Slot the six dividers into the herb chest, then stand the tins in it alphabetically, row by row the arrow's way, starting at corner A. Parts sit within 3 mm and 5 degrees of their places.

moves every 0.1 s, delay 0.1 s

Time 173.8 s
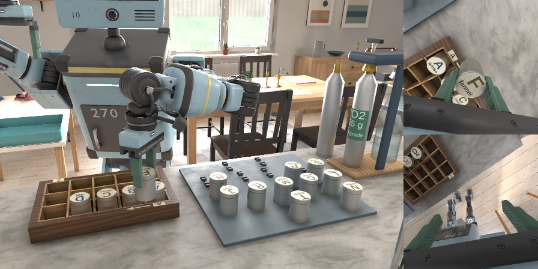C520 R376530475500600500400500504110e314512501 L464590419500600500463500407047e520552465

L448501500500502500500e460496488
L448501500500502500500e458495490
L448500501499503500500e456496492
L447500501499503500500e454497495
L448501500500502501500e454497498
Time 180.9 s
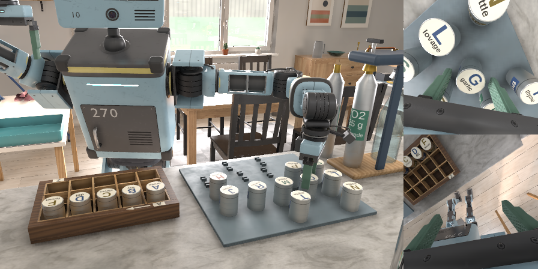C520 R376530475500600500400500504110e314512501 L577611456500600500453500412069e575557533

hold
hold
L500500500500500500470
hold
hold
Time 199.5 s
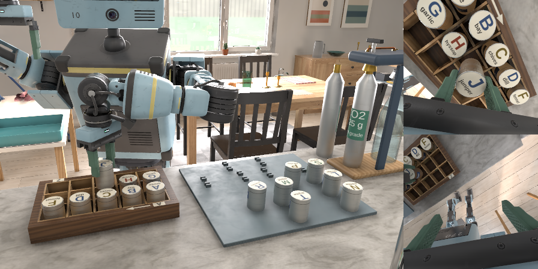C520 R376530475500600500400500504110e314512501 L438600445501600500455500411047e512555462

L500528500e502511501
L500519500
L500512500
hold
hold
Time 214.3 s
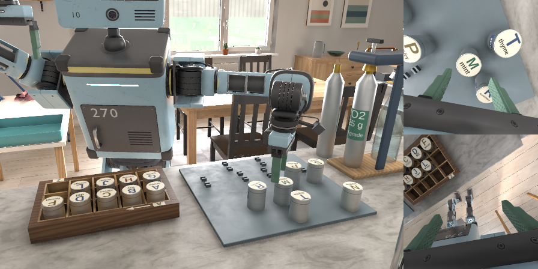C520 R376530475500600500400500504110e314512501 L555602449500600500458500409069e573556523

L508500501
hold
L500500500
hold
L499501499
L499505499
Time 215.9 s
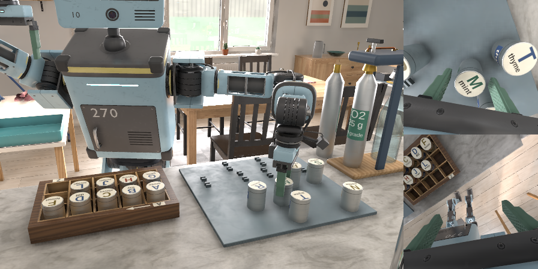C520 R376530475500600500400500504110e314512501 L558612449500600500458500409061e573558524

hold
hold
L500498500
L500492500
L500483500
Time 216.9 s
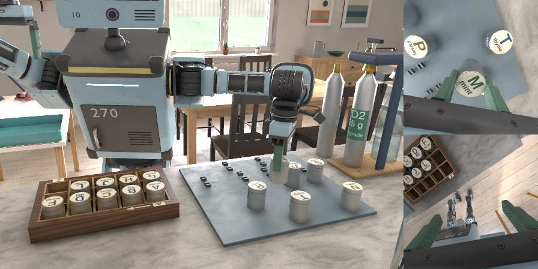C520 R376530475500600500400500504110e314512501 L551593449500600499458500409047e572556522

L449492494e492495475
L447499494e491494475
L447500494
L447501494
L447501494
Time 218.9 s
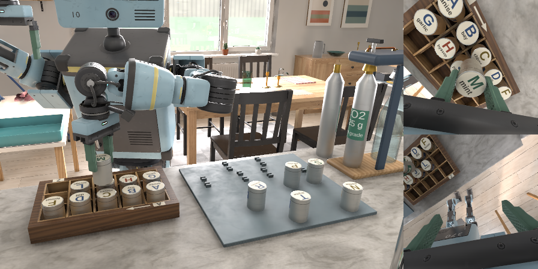C520 R376530475500600500400500504110e314512501 L434591437501600500456500410047e505549461

L448501495e449495495
L453500495
L461500496
L473501497
L484500498
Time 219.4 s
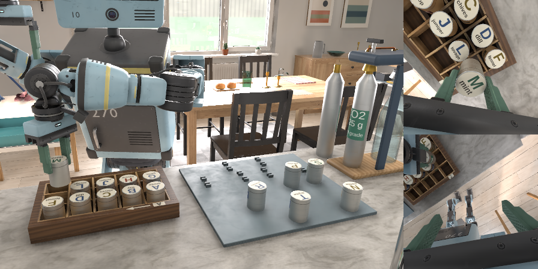C520 R376530475500600500400500504110e314512501 L411591435501600500456500410047e485548461

L493500499
hold
L500500500
hold
L500501500
L500508501500501500500
L500517502
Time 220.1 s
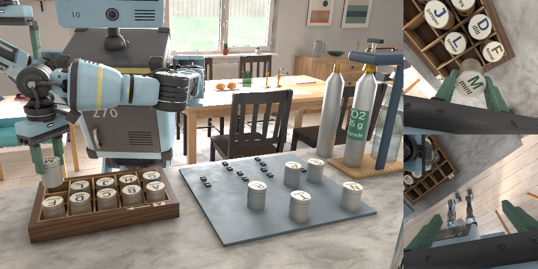C520 R376530475500600500400500504110e314512501 L408592435500600499456499410047e480548461

L500527501
L500533500
L500533500e501514499
L500528500
L500519500
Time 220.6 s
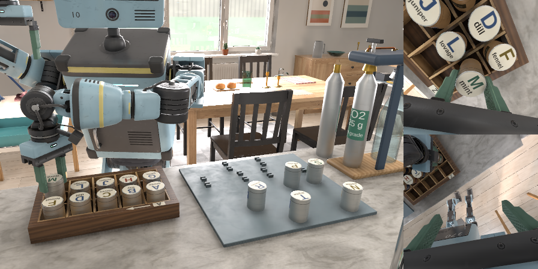C520 R376530475500600500400500504110e314512501 L408607435501600499455500411047e481556461

L500512500
hold
L500501500
hold
hold
L500500500500500500512
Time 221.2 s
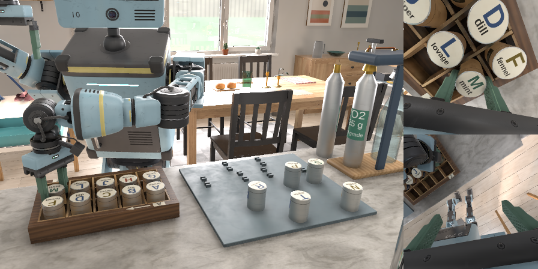C520 R376530475500600500400500504110e314512501 L408611435501600499455499411047e481558461

hold
hold
hold
L500491500500500500510
L500477500
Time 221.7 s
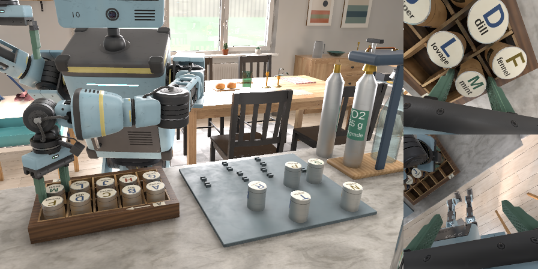C520 R376530475500600500400500504110e314512501 L408611435501600499455500411065e481558461

L508470501
L523474502500501500500
L538483501
L548493502500502500500e547495501
L552500503
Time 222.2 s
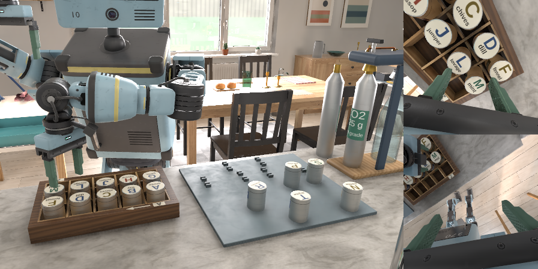C520 R376530475500600500400500504110e314512501 L423599436500600499454499411069e496552460

L553501503
L553501503501502499500
L553501503
L553501503500501500500e548500517
L553500503500501500500e547499520
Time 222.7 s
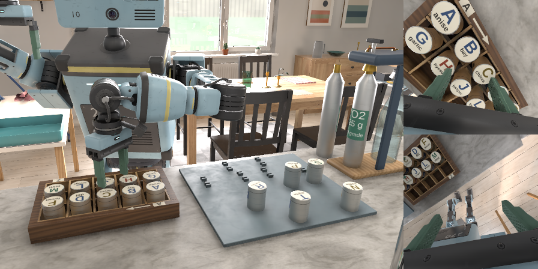C520 R376530475500600500400500504110e314512501 L449600437501600499452500412069e517554464

L553500503500502500500e543500522
L553501503
L553501502500501499500
L553501502500502499500
L553500503
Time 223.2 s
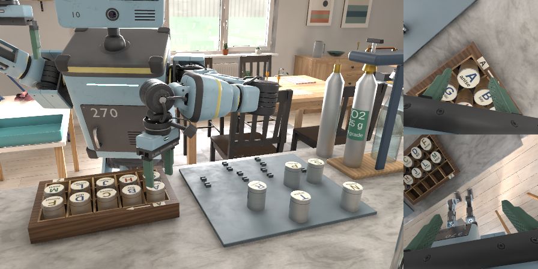C520 R376530475500600500400500504110e314512501 L478600438501600499449499414069e542555476

L553500503501501500500e531499531
L553501503501501500500
L553501503500501500500
L553501503500502499500
L553500502
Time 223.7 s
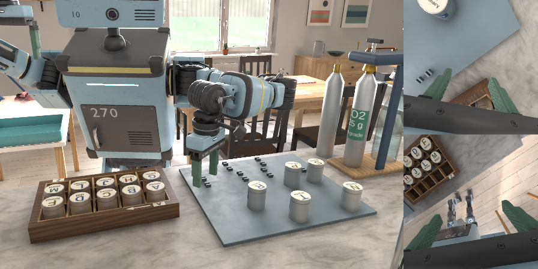C520 R376530475500600500400500504110e314512501 L507600440500600500447500415069e559555494

L553500502500501500500
L553501503500501500500
L553501503500502500500
L553501503
L553501503500501499500e508498520
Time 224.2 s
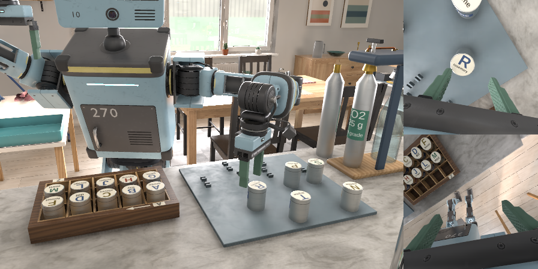C520 R376530475500600500400500504110e314512501 L537601441500600500444500417069e568557509

L553500503500501499500e507496519
L552500502500502500500
L552501503
L553501503500501499500
L553500503500501499500
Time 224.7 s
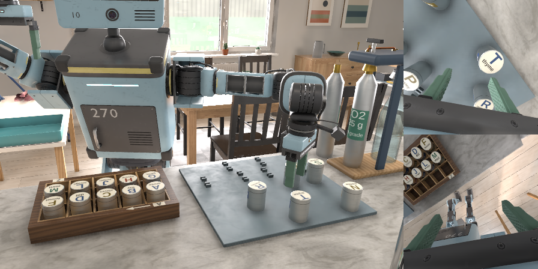C520 R376530475500600500400500504110e314512501 L566601442500600500442500418069e571556518

L553501503500502500500
L553501503
L549501502500501499500
L543501501500501499500
L533501501
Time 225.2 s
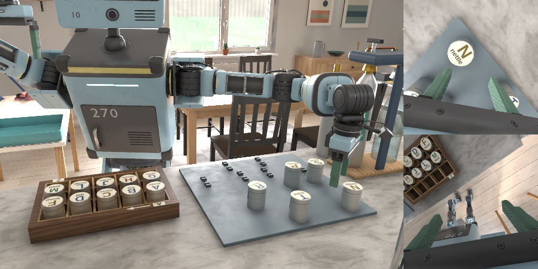C520 R376530475500600500400500504110e314512501 L596602443500600500440500420069e570556515

L522500501499501499500
L512500500
hold
L500500499500500500500
hold
hold
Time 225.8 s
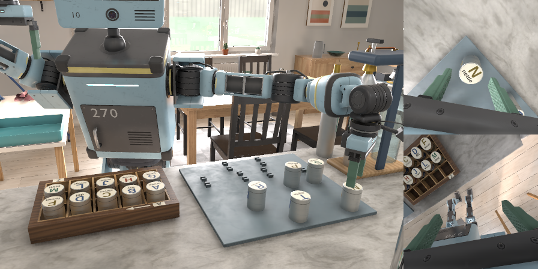C520 R376530475500600500400500504110e314512501 L602602444500600500439500420069e570556513

L499505500
L499511500
L500518500
L500521500e501502500
L500517500
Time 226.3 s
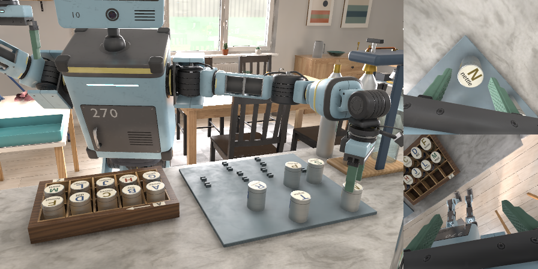C520 R376530475500600500400500504110e314512501 L602607444500600500439500420069e570558514

L500510500500500500500
L500506500
hold
hold
L500499500500500500470
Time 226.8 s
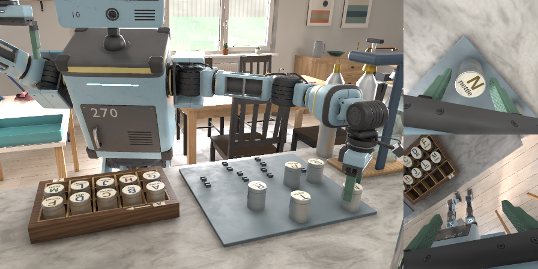C520 R376530475500600500400500504110e314512501 L602612444500600500439500420069e570558514

hold
hold
hold
L500499500
L500492500
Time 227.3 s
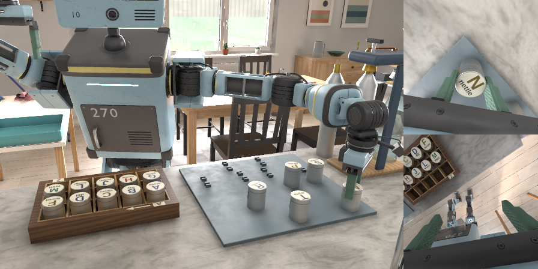C520 R376530475500600500400500504110e314512501 L602611444500600500439500420047e570558514

L499482500
L497467500
L492457502500499500500
L478458504500498500500
L464467507500497500500
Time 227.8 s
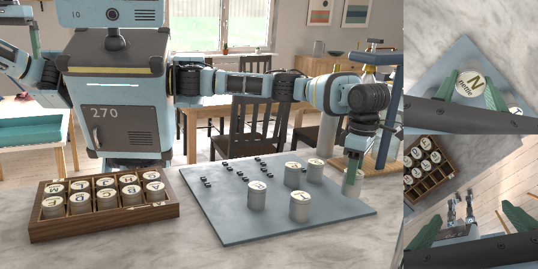C520 R376530475500600500400500504110e314512501 L599596444500600500440500420047e570554515

L454480508500497500500
L448492509
L446500509501498501500
L445502510501498501500
L445502510501498501500
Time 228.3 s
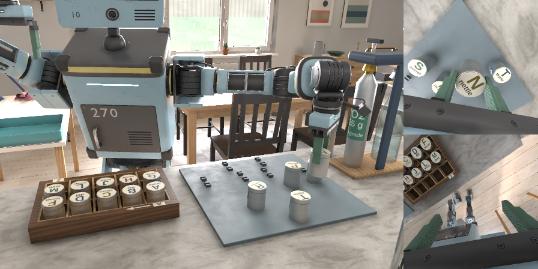C520 R376530475500600500400500504110e314512501 L576589448501600499444500417047e573554523

L445502510500498501500
L445502509500498501500
L445502509500498501500e500498495
L445502509e499496491
L445502510501498501500e497496487
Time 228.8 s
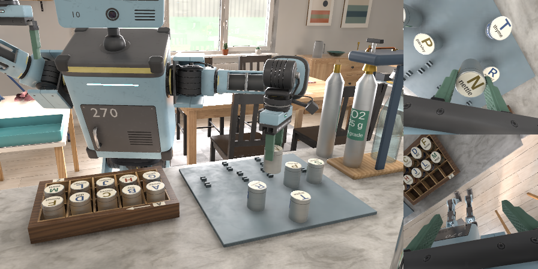C520 R376530475500600500400500504110e314512501 L547589454501600499447500415047e573555524

L444502510501498501500
L445501509500498501500
L445502509500498500500
L445502509
L446501509501498501500
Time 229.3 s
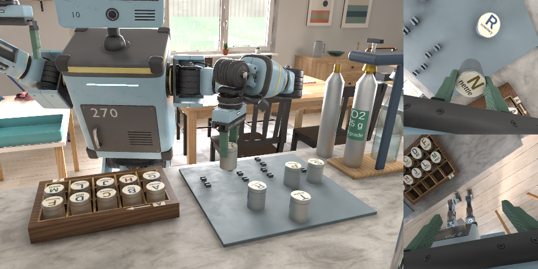C520 R376530475500600500400500504110e314512501 L514590460501600499450500413047e568553509

L446501509e482492465
L446501510500498501500
L446501510
L446501509500498500500
L447500509500498500500
